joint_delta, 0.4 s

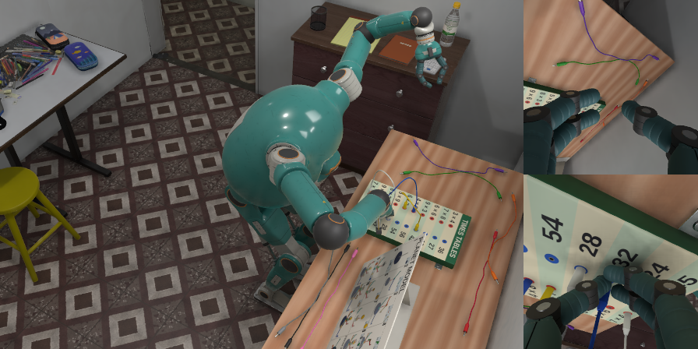R joints 123 75 -103 135 93 -36 -126, 371 -62 807, -3 51 -86, -90 -39 -20, 0, tips 0 -8 144, 12 1 143, -12 7 146. L joints 150 131 -79 123 -63 94 60, 369 401 1078, 45 -21 -86, 80 54 28, 21, tips 0 19 145, 12 -19 147, -12 -18 146. Torso joints 358. Base. Camera 558 -1258 2193, -33 61 -72, 88 48 0

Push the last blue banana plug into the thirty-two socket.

R508515509505525489484527t500485502i500524504m500512501 L500500500500500500500501t500500500m500500500 B500500500
